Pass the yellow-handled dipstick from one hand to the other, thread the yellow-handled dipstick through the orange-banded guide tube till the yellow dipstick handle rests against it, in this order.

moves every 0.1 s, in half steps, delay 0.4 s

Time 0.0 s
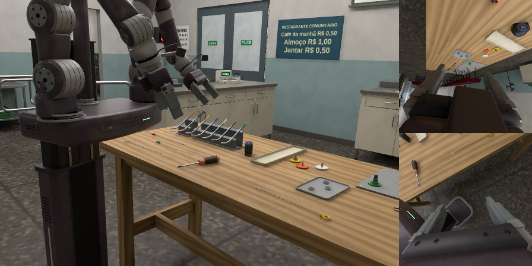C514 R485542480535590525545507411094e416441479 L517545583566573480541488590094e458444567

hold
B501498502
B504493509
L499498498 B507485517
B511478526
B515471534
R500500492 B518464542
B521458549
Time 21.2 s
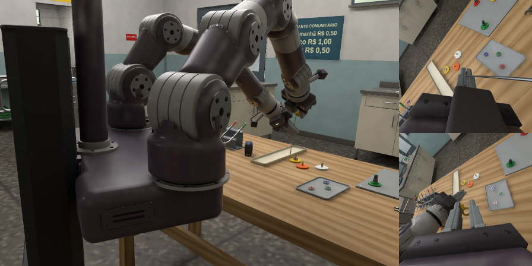C514 R589549525532558575566543439020e537477432 L596571557571563532485558420001e509497502

hold
hold
hold
hold
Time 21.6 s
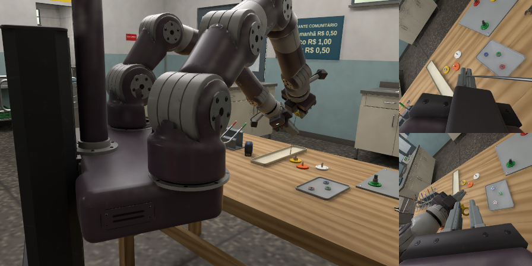C514 R589549525532558575566543439020e537477432 L596571557571563532485558420001e509497502

hold
hold
hold
hold
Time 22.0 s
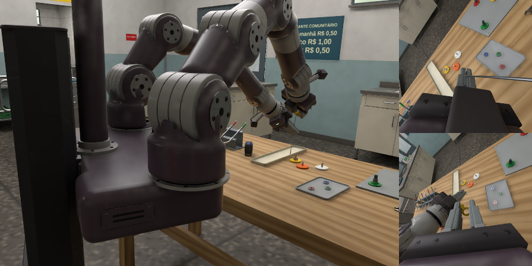C514 R589549525532558575566543439020e537477432 L596571557571563532485558420001e509497502

hold
hold
hold
hold
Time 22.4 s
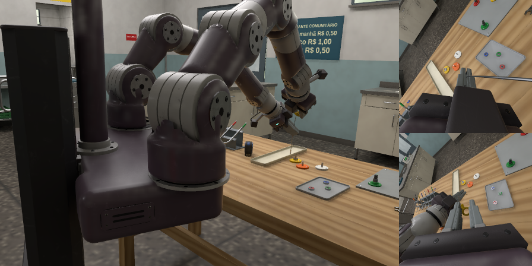C514 R589549525532558575566543439020e537477432 L596571557571563532485558420001e509497502

hold
hold
hold
hold
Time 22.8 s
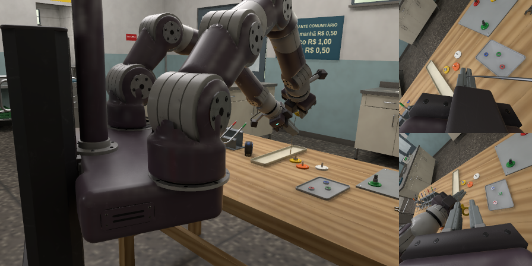C514 R589549525532558575566543439020e537477432 L596571557571563532485558420001e509497502

hold
hold
hold
hold
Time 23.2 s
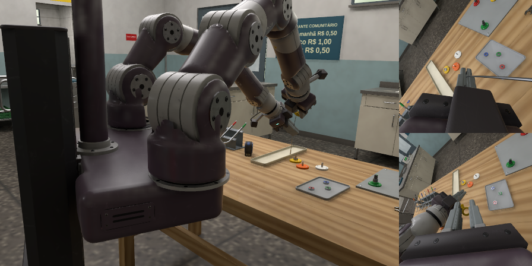C514 R589549525532558575566543439020e537477432 L596571557571563532485558420001e509497502

R499498496500500500530
hold
hold
hold
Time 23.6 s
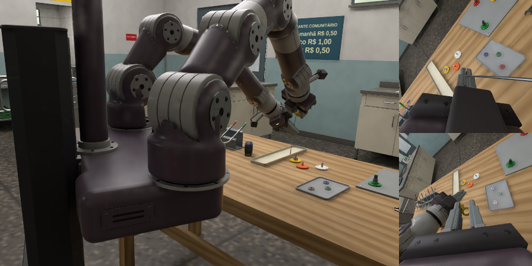C514 R589549525532558575566543439020e537477432 L596571557571563532485558420001e509497502

R496498495
hold
R496496493 L499496496498500501500
R495492489 L499496496496498499500
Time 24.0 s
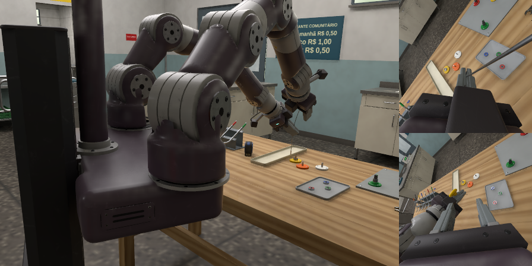C514 R589549525532558575566543439050e537477433 L596571557571563532485558420001e509497502

R493488483 L498496494494496500500
R491486476 L497494490487492499500
R491484469499500498500 L497494488481488499500
R492482465499498496500 L498492486474482497500
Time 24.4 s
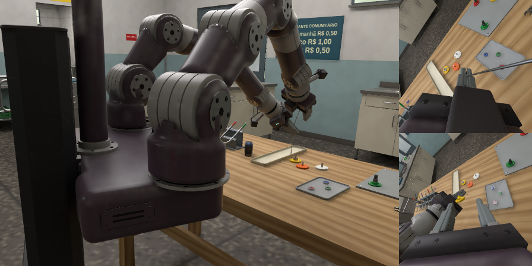C514 R588548524532558575566543439050e537476432 L596570557571563531485557419001e509496502

R495482462496496495500 L497490482468478497500
R502484458495494491500 L498488480462476497500
R509490454495492489500 L498486480458474498500
R518494453492490488500 L498486478455470496500
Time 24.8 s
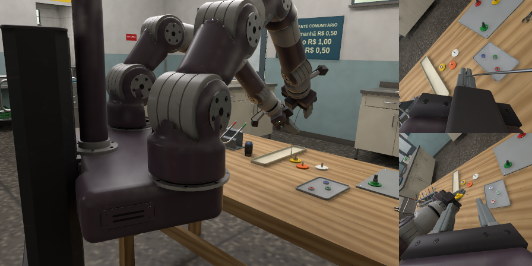C514 R587546520532558575567542439050e535473429 L596570556570565530490549414001e511493503

R525498455489488484500 L499486475453468495500
R529502456489486482500 L499484475453470495500
R533504455491486482500 L500484477453470497500
R533504457491486482500 L500484477453470495500
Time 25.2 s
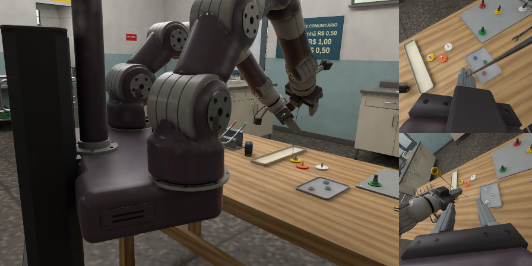C514 R588542512532558575572537441050e535468423 L596568552567571523508524403001e514485505

R533506457488486481500 L500486477453470495500
R533506457488486481500 L500486477451470495500
R535506456490486480500 L500488477451470495500
R535506456490486480500 L502490477453468495500
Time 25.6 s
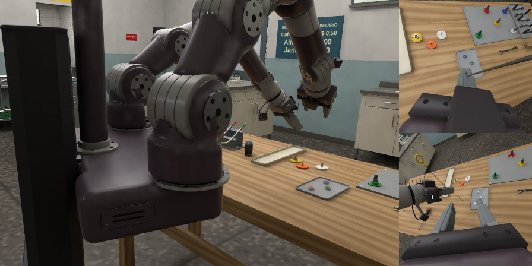C514 R596543502532559574582521447050e538466419 L596565547565575511534484407001e514481506

R536504458488486481500 L502492477453468495500
R536504458488488481500 L502494477453470495500
R536504458490488480500 L502496477453470495500
R534504459491486482500 L500498477453470497500
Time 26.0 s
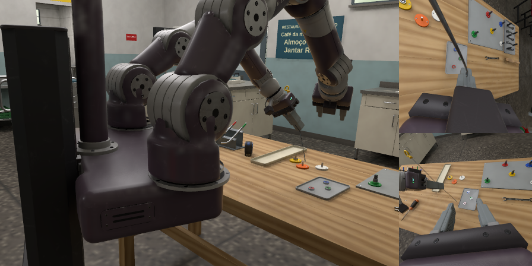C514 R603545493533560572590504456050e542466415 L596563542567574499552452429001e513480507

R533506457489486482500 L500498477453470497500
R533506457488486481500 L502500479453470495500
R534504459491488482500 L503500480455470494500
R533504461491488484500 L501500481457472496500
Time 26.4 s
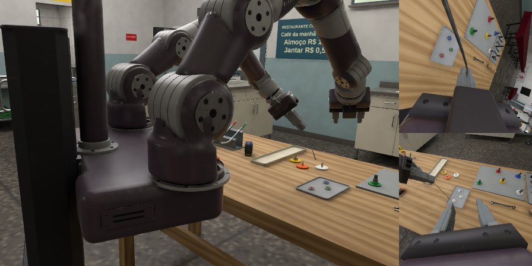C514 R612546485535561571593487466050e546467411 L597562538571570489563431464001e513481508

R528504467491488484500 L499498482459474495500
R521502473492490486500 L499498484463476496500
R516502477495494489500 L501498487470480496500
R511500482496496493500 L501500489477486498500
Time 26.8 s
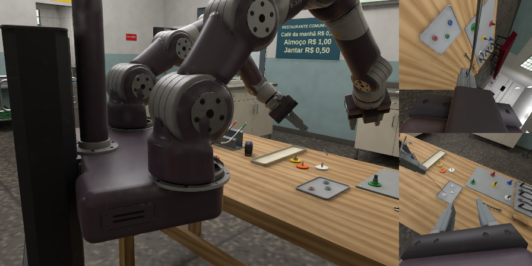C514 R619547476535562570593473477050e550469407 L598563534576562482564423505001e513482509

R509500487496496495500 L500500492483490499500
R504498493 L498498494491492498500
L499498496496496499500
hold
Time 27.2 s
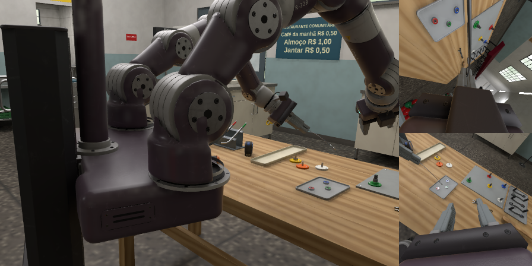C514 R624548471536562569592463485050e553470405 L598563531581555480558427535001e513483509

hold
hold
hold
hold
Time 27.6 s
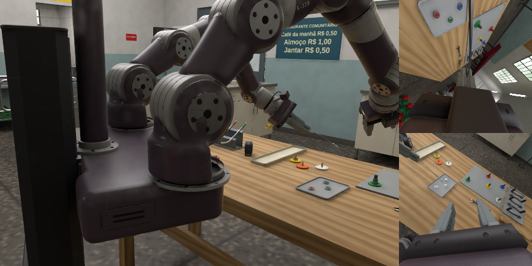C514 R625548470536563569591461487050e553471404 L598563530582553480556429542001e513483509

hold
hold
B500501500
B499503500
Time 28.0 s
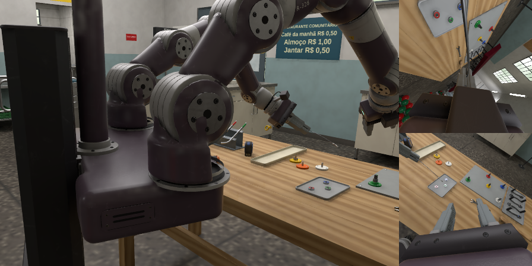C514 R625548470536563569591461487050e553471404 L598563530582553480556429542001e513484509

R498500501 B498507500
R496498501 B497512500
B496517499
L494498502 B495521499
B495525499
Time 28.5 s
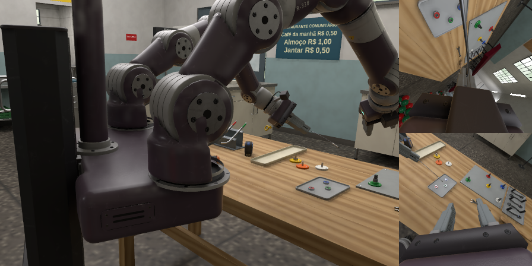C514 R625548470536563569591461487050e553471405 L598563530582553480556429542001e513484510

B494528499
B492532499
B491536499
B491540499
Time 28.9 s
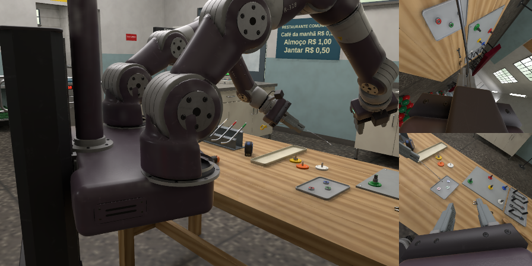C514 R621548475536563569591461487050e548471410 L594563536582553480556429542001e508483515

B490544499
B489547498
B489551498
B488554498
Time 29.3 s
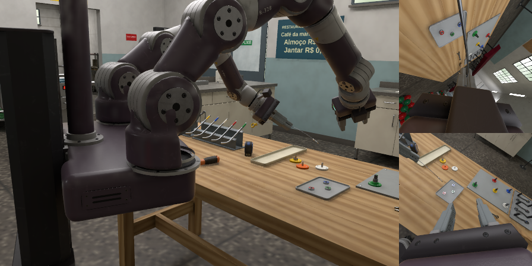C514 R614549484536563569591462487050e540471421 L587563545582553480557429542001e500483526

B487556498
B486559498
B486562498
B485564498
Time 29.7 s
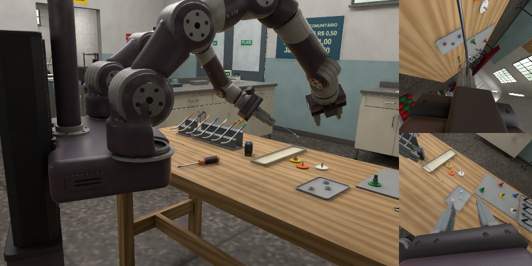C514 R600548502537563569591461486050e527471437 L574563562582553479557429542001e488483542

B485566498
B484568498
B484569498
B484570498
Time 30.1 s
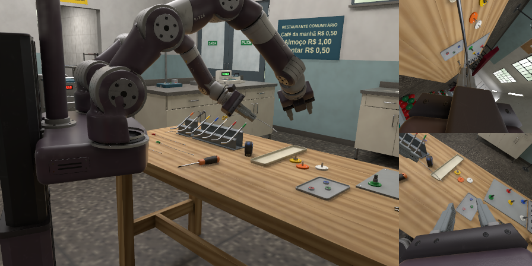C514 R586548519537563568591461486050e511471457 L560563579582553479557429541001e473483563

B484571498
B483573497
B483573497
B483574498
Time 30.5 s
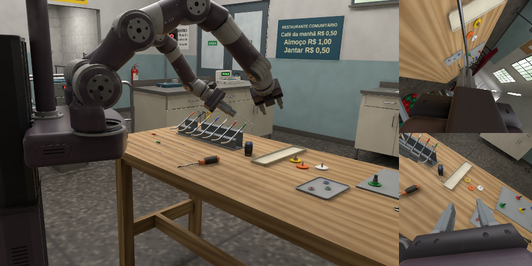C514 R567549545538563568591461485050e493471481 L541563606582553478557429541001e455483587

B483574498
B483573497
B483573497
B484573498
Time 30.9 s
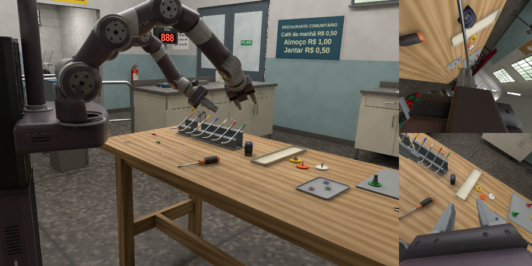C514 R548548570538563568591461484050e474471506 L523563630582553478558429541001e437483612

B484572498
B484571498
B484569498
B484568498
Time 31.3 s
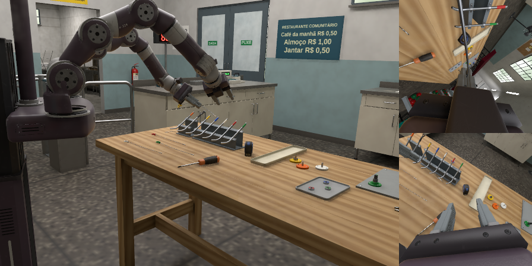C514 R529548595539563567591461484050e454471532 L504563656581553477558429540001e418483638

B485566497
B485563497
B486561498
B486559499
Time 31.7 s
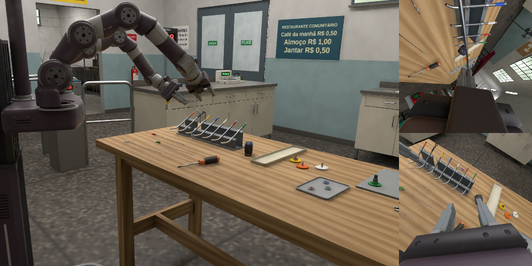C514 R510548620539563567591461483050e436471557 L486563681581553476558429540001e400483664

B487557498
B488554498
B489550498
B489546499
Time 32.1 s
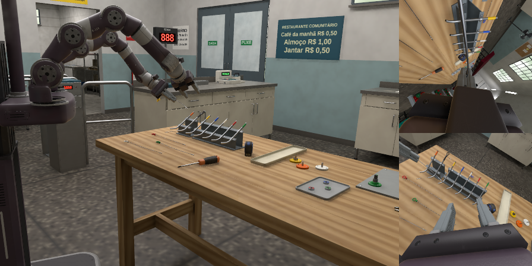C514 R494548642540563567591461482050e419471580 L470563703581553476558429539001e384484687

B490544499
B491540499
B491536498
B492532499
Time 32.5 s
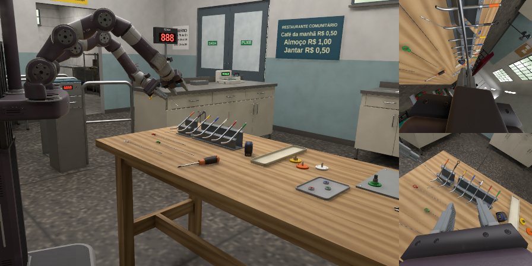C514 R480548661540563567590461482050e405471599 L457563723581553475559429539001e371484707

B494529499
B495525499
B495520499
B496516500
